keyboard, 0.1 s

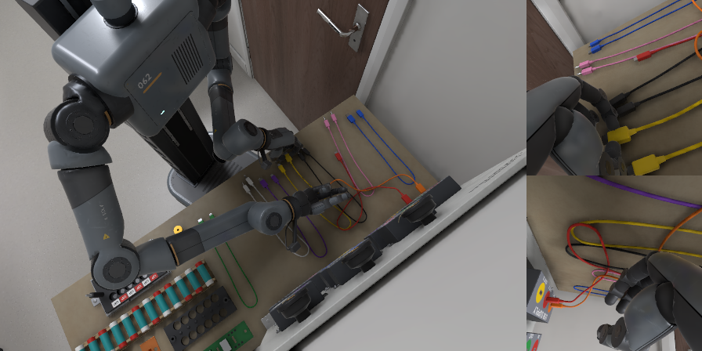R 150 818 221, 95 -21 23, 10 91 40, 24, tips 17 26 124, 25 67 125, 6 67 124, -13 40 67. L 5 903 373, 12 98 -17, -79 -1 -62, 3, tips 16 -31 106, 25 -58 109, 6 -44 65, -13 -41 57. Base. Camera 911, -7 94 33, 100 8 0

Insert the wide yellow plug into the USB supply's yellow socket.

R> a4 r1 q1 l1 x1 L> d4 r11 s3 k1 e3 x3 ring 0 -1 -1
